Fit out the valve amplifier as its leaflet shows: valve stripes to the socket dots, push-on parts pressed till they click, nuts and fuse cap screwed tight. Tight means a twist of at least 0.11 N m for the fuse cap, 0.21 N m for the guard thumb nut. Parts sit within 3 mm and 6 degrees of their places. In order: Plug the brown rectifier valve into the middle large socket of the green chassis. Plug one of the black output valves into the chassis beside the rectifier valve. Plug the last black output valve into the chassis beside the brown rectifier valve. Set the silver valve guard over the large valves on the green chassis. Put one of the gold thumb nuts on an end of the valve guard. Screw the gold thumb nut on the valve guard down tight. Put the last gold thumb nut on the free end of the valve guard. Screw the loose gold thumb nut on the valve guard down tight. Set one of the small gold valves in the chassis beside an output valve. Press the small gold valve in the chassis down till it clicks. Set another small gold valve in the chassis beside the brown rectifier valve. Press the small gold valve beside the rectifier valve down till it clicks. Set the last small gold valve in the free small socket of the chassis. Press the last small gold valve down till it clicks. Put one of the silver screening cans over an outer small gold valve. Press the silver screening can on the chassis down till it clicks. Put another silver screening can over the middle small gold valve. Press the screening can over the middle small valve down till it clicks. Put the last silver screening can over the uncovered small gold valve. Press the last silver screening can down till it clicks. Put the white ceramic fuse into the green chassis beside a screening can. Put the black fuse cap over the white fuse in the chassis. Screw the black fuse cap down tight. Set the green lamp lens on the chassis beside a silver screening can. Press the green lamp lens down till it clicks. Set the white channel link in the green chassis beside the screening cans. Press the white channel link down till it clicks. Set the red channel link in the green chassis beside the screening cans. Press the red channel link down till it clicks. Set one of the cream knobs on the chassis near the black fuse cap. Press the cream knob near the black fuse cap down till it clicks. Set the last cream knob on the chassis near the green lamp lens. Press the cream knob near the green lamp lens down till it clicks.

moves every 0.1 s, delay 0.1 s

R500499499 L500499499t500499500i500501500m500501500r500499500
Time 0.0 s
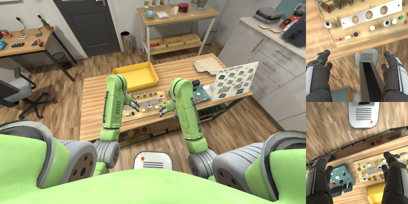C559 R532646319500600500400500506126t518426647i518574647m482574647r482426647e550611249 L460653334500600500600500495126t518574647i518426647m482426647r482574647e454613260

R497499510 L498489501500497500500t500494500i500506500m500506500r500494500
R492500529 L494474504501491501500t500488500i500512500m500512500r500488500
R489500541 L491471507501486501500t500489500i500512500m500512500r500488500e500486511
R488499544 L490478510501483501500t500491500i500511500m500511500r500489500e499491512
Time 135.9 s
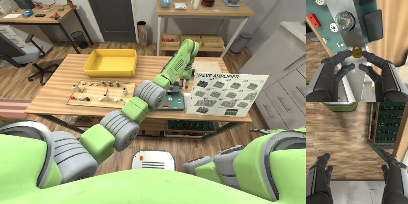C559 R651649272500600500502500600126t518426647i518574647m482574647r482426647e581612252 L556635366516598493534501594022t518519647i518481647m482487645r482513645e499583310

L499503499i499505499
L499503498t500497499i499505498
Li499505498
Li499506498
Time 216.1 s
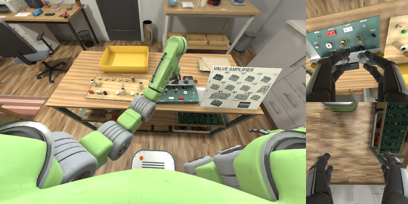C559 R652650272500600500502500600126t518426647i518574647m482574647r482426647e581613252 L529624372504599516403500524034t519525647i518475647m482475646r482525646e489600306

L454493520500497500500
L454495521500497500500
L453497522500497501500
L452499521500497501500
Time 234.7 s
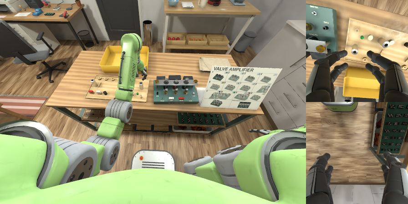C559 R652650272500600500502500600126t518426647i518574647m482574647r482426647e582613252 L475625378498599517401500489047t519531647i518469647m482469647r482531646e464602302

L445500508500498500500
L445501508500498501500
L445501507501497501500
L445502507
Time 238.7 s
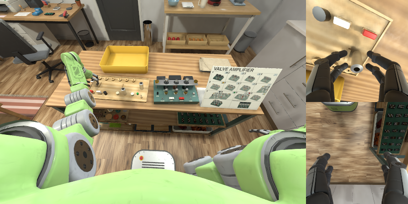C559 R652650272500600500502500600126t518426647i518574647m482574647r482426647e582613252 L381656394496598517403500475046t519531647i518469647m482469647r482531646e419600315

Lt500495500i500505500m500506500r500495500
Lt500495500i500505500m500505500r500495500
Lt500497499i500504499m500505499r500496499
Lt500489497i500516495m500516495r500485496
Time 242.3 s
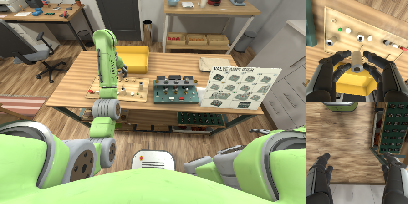C559 R652650272500600500502500600126t518426647i518574647m482574647r482426647e582613252 L451622380496598518402500479028t519522647i518478647m482478646r482523647e453600303

L553500489499501499500
L553500489r500494498
L553501488500501499500r500493498
L552501488
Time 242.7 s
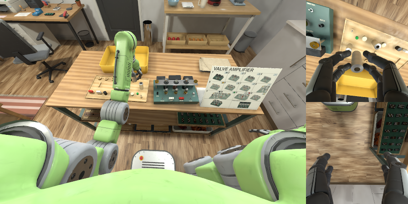C559 R652650272500600500502500600126t518426647i518574647m482574647r482426647e582613252 L474622375496598517402499480028t519522647i518478647m482478646r482523647e463599299

L552502488500501499500
L552502489500502499500r500493498
L552503489
L552504489m500506499
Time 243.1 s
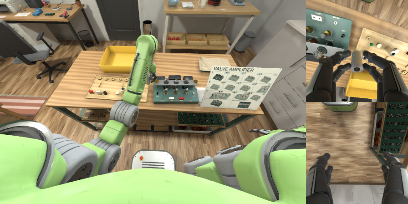C559 R652650272500600500502500600126t518426647i518574647m482574647r482426647e582613252 L497623370496598517402500482028t519522647i518478647m482478646r482523647e473599298

L552505488500501499500
L550507489
L544512490500501499500r500493498
L532512492
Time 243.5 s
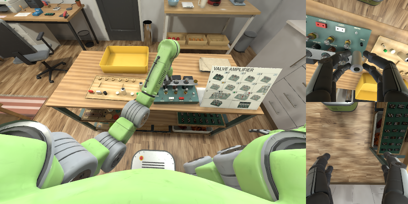C559 R652650272500600500502500600126t518426647i518574647m482574647r482426647e581613252 L520626365496599517402499483028t519522647i518478647m482477647r482522647e485600298

L515507495
Lm500507498
hold
hold
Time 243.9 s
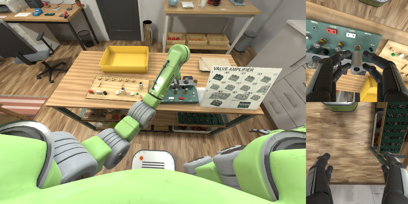C559 R651650272500600500502500600126t518426647i518574647m482574647r482426647e581613252 L529629363497599517401500483028t519522647i518478647m482477647r482522647e489603298

hold
hold
L499498500
L498498500
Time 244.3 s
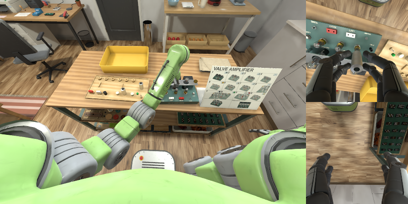C559 R652650272500600500502500600126t518426647i518574647m482574647r482426647e581613252 L529629363497599517401500483028t519522647i518478647m482477647r482522647e489603298

Lm500508498
hold
Lr500492497
hold
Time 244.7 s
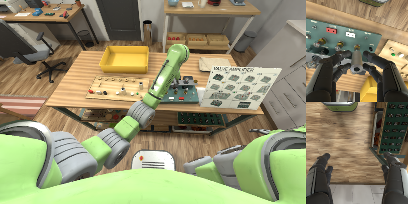C559 R652650272500600500502500600126t518426647i518574647m482574647r482426647e581613252 L529629363497599517401500483028t519522647i518478647m482478647r482522647e489603298

L499506498m500508497
L499514498501501501500
L498519499e498510496
L499519499e497507495
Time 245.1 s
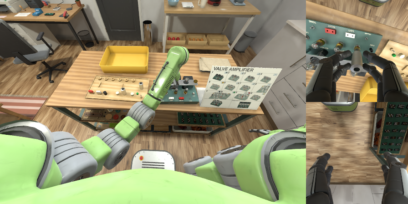C559 R652650272500600500502500600126t518426647i518574647m482574647r482426647e581613252 L529632363497598517401500484028t519522647i518478647m482478646r482522646e489605297

L499519499r500492498e497508495
L499519498501500500500m500508498
L498514499
L498509499
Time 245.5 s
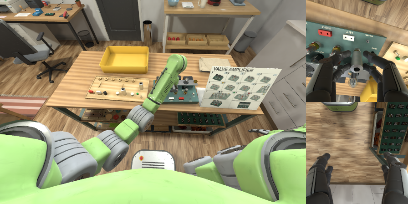C559 R652651273500600500502500600126t518426647i518574647m482574647r482426647e581613252 L529641363496598518401499484028t519522647i518478647m482478646r482522646e488609295

L499505499
L499504499
L499504499r500492499
L499503499m500509498
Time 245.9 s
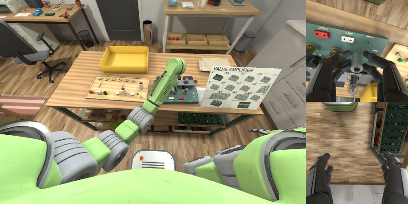C559 R652651272500600500502500600126t518426647i518574647m482574647r482426647e581613252 L529645363496598518401499484028t519522647i518478647m482478646r482522646e487612295

L499502499
hold
hold
Lt500502500i500499500m500507498r500493497
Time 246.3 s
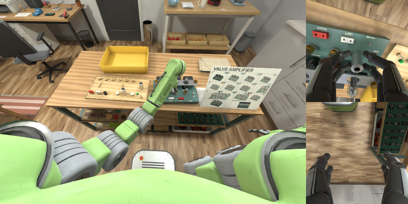C559 R652651272500600500502500600126t518426647i518574647m482574647r482426647e581613252 L529646363496598518401499484028t519522647i518478647m482478647r482523647e487612295

Lt500507500i500493500m500501499r500499498
Lm500499499r500500498
Li500495500m500498499r500501499
Lm500498499r500501499
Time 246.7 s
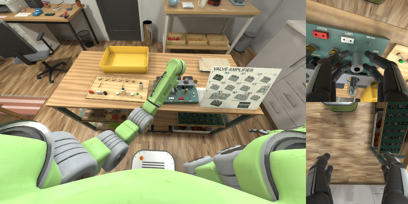C559 R652651272500600500502500600126t518426647i518574647m482574647r482426647e581613252 L529646363496598518401499484038t519527647i518473647m482477646r482524646e487612295

Lm500498500r500502500
Lm500496501r500504501
L499497499r500504501
L499494499
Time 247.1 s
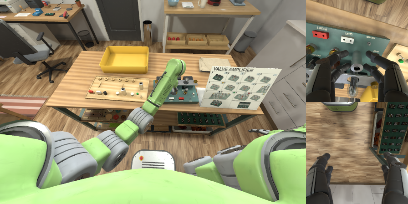C559 R652651273500600500502500600126t518426647i518574647m482574647r482426647e581613252 L529646363496598518401499484041t519528647i518472647m482475646r482525646e487612295

L499489499m500498500
L498484500499500500500
L498487500
hold
